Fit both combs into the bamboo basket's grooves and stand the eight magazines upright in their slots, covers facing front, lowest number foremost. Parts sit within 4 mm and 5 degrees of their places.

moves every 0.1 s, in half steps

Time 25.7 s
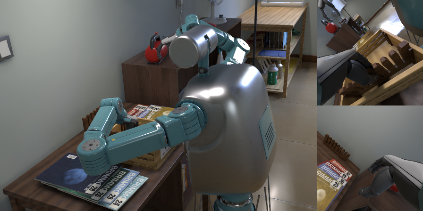C524 R504633696485599507411483543060t515509624i521584626m504584625e593628697 L463684586501600500463501407016t516471625i521440626m505438626e443645494

Rt500512500i500489500m500488500 Li500490500m500492500
Rt500510500i500489500m500489500 Lt499504499i500492499
Rt500503500i500495500m500495500
Rt500502500i500496500m500496500
Rt500503500
Rt500505499i500495499m500497499
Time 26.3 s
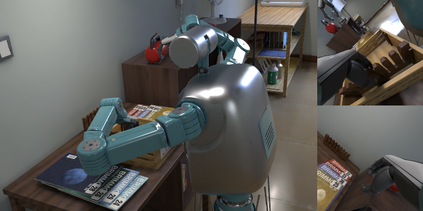C524 R504633696485599507411483543037t515520624i521572626m504572625e593628697 L463684586501600500463501407030t515475624i521431625m504431626e443645494

Rt500501500i500499500m500499500
R494504498t500501500 L500496500
R483508496 L500488500
R462518489498500499500i500501500 L499476502
R438528480498500496500 L500462500
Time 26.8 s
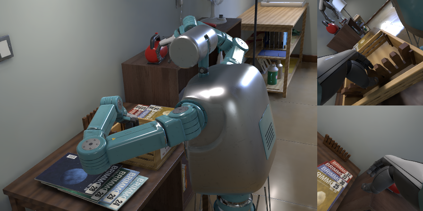C524 R500635695485599507411483543034t515522624i521571626m504571625e590627698 L463681586501600500462501407030t515475624i521431625m504431626e443644494

R416538472498500496500 L497446497501496498500
R398546465498500496500 L492434491501490498500
R391550464497500495500 L484424478503478500500
R388550464497500495500 L475416465504464498500
R389550463498500496500e392484494 L465422452504452498500e526456436
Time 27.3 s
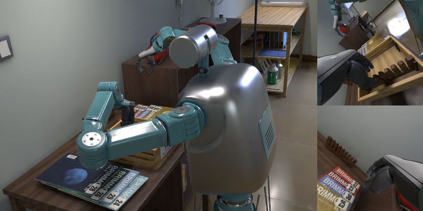C524 R474647687491599505411490543034t515522624i521571625m504571625e565621701 L460663582501600503478503402030t515475624i521431625m504431626e444636489

R389550463498500496500e393488487 L457440437506444500500
R389550463498500496500e394496479 L450464423507440498500
R389550463497500497500e393502471 L444490412507440498500
R391548464497500497500 L439508405507440501500
R396546468498500496500 L440514401506440502500
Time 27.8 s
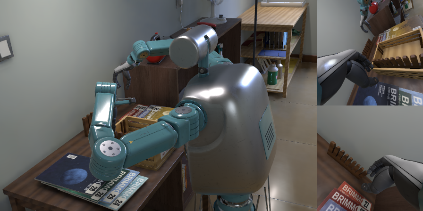C524 R444661676496600502410495544034t515522624i521571625m504571625e536621694 L446655560499600509532509406030t515475624i521431625m504431626e460632465

R409540471500500497500 L442508399505442504500
R422536475498500499500 L442498399505442504500
R430530480498500499500 L443490404505442504500
R439526482498500499500 L446486409505444504500
R448524484498500499500 L453488420503452505500
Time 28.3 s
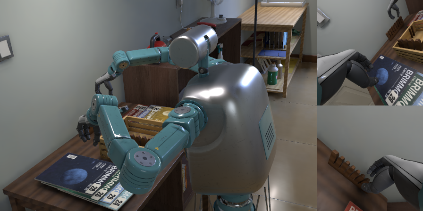C524 R424670669499600500410499544034t515522624i521571625m504571625e516625682 L430654534490599512576515436030t515475624i521431625m504431626e482631449

R454522486 L463488436502462504500
R462516489500500500500 L474492457502474501500
R475510492 L485496474502484501500
R487504497500500500500 L493498486499492502500
hold
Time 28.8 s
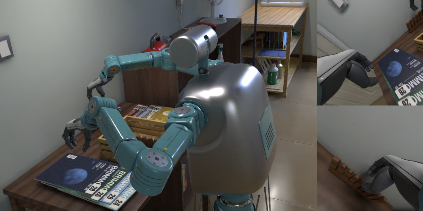C524 R415674667500600500410500544034t515522624i521571625m504571625e508628674 L424652523485598510588518455030t515476624i521431625m504431626e488630447

L499500502500500500500
hold
hold
R500510500
R500520500
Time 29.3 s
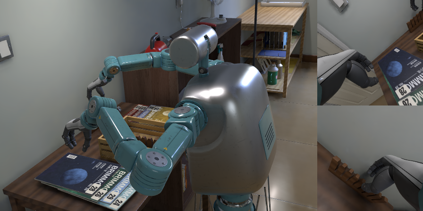C524 R415675667500600500410500544034t515522624i521571625m504571625e508628674 L424652523485598510588518455030t515476624i521431625m504431626e488630447

R502532501e503506503
R502540501
R500542500
R500542500
R500532500
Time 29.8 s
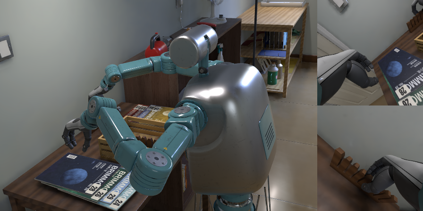C524 R415686667500600500410500544034t515522624i521571625m504571625e508632675 L424652523485598510588518455030t515476624i521431625m504431626e488630447

R500522500
R500512500
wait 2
Rt500503500i500497500m500497500
Rt500505500i500495500m500495500
Ri500495500m500495500
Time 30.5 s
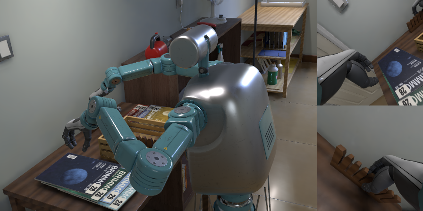C524 R415688667500600500410500544029t515525624i521569625m504569625e508634675 L424652523485598510588518455030t515476624i521431625m504431626e488630447

Rt500504500i500495500m500495500
Rt500504500i500495500m500495500
Rt500504500i500495500m500495500
Rt500504500i500494500m500495500
Rt500504500i500494500m500495500
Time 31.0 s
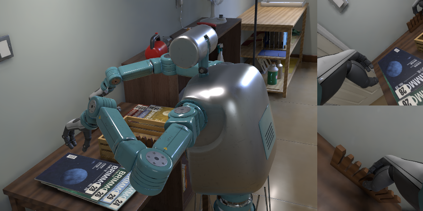C524 R415688667500600500410500544016t516531624i521561626m504561626e508634675 L424652523485598510588518455030t515476624i521431625m504431626e488630447

Rt500504500i500494500m500495500
Rt500504500i500494500m500494500
Rt500504499i500496499m500499499
Rt501514495i499492496m500497497
Rt502523491i499487494m500495496
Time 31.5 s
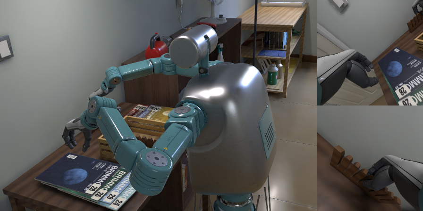C524 R415688667500600500410500544010t516532625i521557626m504558625e508634675 L424652523485598510588518455030t515476624i521431625m504431626e488630447

Rt502524491i499486494m500493497
Ri499484494m500492497
hold
hold
hold
